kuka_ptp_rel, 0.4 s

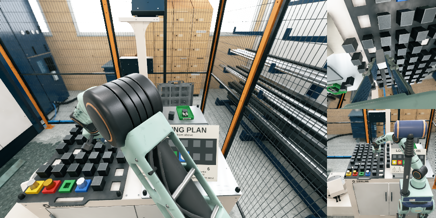R joints -50 36 -6 88 -20 39 53, 524 408 175, 41 4 -91, -11 99 -1, 24. Torso joints 447. Base. Camera 9 131 705, 84 -4 -54, -5 -100 0

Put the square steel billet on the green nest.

PTP_REL {A1 -10.30, A2 5.79, A3 -1.95, A4 -6.50, A5 -0.73, A6 4.86, A7 12.53}
GRIP(15.4)
